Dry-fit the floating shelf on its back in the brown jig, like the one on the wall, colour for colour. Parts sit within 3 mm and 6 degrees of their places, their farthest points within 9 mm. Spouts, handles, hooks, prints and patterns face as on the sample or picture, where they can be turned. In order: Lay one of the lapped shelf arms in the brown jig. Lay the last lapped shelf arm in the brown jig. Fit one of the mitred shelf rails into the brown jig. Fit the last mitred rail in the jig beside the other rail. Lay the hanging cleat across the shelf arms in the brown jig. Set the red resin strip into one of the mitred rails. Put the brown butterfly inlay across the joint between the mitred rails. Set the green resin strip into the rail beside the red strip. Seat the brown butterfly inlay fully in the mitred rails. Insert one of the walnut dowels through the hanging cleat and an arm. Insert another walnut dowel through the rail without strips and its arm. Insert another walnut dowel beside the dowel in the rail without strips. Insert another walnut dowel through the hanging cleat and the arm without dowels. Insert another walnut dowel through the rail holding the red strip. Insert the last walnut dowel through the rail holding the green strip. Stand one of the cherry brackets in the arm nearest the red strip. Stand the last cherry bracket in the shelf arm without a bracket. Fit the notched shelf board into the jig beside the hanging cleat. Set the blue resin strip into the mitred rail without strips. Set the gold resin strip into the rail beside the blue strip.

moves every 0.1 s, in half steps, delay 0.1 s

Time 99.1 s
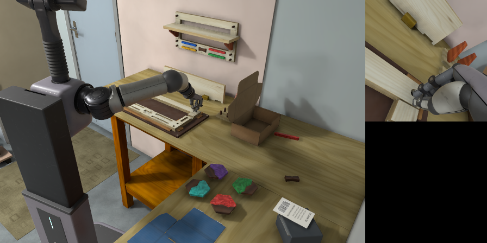C532 R519699605500600500582500558000t513535604i520542605m506542605r492534555e490621524

Rt501509497m500495498
Rt500504498i499498499m500498499r500500498
Rt500504499r500500498
Rm499498499r500500498
hold
R499506498r500501499
R499516498
R499522498
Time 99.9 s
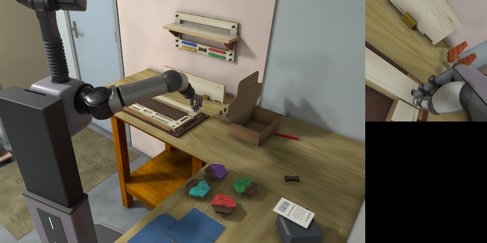C532 R519699605500600500582500558000t513535605i520542605m505541605r492535551e490621524

R500524500
R500522500
R497522500
R496530498497500500500t501509496i499495498m500497498
R499534498t502515494i498492497m500494497r500500499
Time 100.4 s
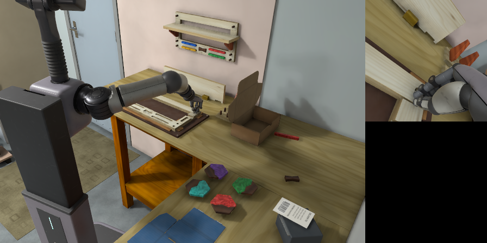C532 R519702606501600501582499558000t512534605i519541605m505540604r492535551e489623526

R498536497r500500498
hold
Rr500500498
Rr500501498
Rm498496498
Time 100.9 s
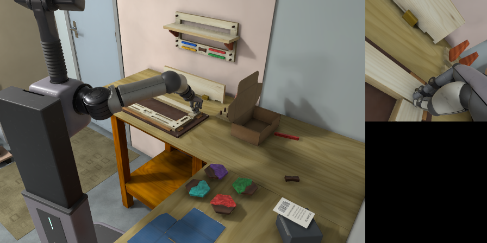C532 R519702606501600501582498558000t512534605i519539605m506539604r492535549e489623526

R496534498
R496532498
R495524496
R494514495
R494504495
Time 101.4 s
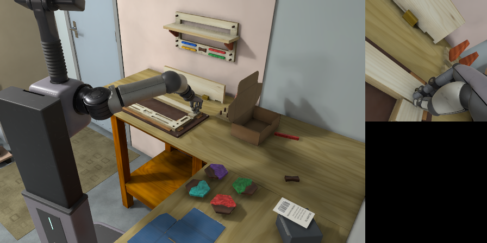C532 R519702606501600501582498558000t512534605i519540605m504539604r492536547e489623526

R495494496
R495484496e504496488
R496476498t501511495i499495498m500497498
R497476500i499496498
Rt502511496
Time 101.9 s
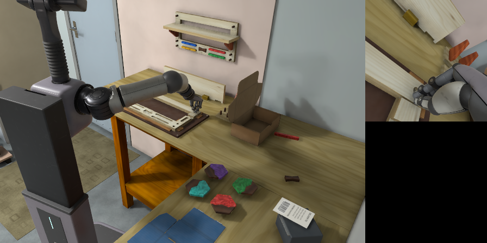C532 R519700605500600500582500558000t512536604i520540605m504540604r492536547e490622525

R496492498t502513495i498494498m500495498
hold
Rm500495497
Rt501510496i498494498m500496498
Rt500503499i499498499m500500499r499501499
Rt500501499i499499499m500501500r500500501
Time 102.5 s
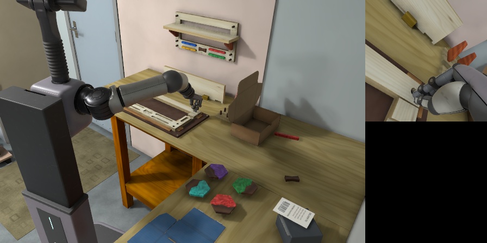C532 R519699605500600499582500558000t513537604i520541605m505540604r492536547e490622524

Rr500499503
hold
R497492502t500502499i501502501m500502501r500499503
R492480506t500490501i503517504m500514503r500499503
R478468521500496500500t500473502i503531503m501526503r500499504
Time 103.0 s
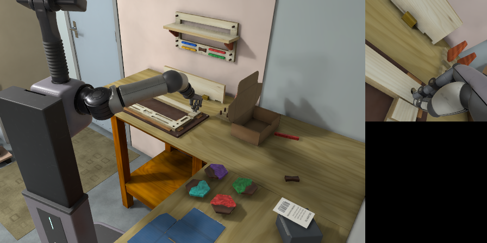C532 R519699605500600499582500558000t512534604i519540605m505541605r492535550e490621524

R449466546500490500500t500466500i502533500m500533500r500499504
R422470570500484500500i499524498m500523499
R402474589500480500500i498513497m499515498
R391478599500478500500t500495499i498506498m500506499r500500501e457498575
R388480604500478500500t500499500m500503499e451506579
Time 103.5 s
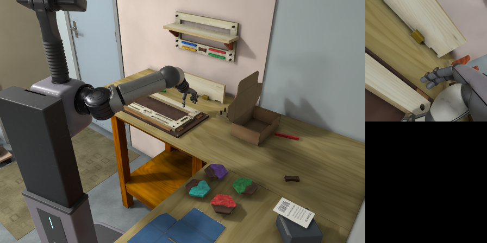C532 R509693615500600499577500563062t512501605i521576607m505576606r492534555e486619530

R386482603500478500500
R390484600500478500500
R400492588501480502500
R423504567503486500500
R448510544503490500500
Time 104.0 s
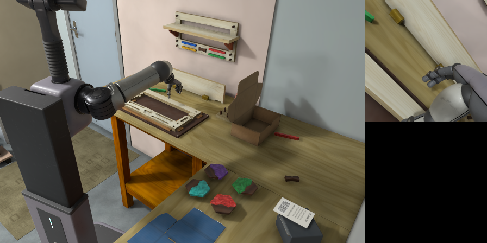C532 R488690635500600499567501574066t512500605i520578606m505579605r492534556e475620546

R472510522
hold
hold
hold
hold
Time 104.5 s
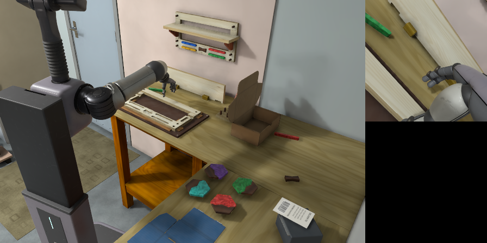C532 R482692641500600500564500577066t512500605i520578606m505579605r492534556e471622551

R497506500t500505500i500496500m500495500
R497514500
R497522500i500496500m500495500
R499528498t500505500i500496500m500495500
R499538498i500496500m500495500e500526503
R499546498t500504500i500496500m500495500
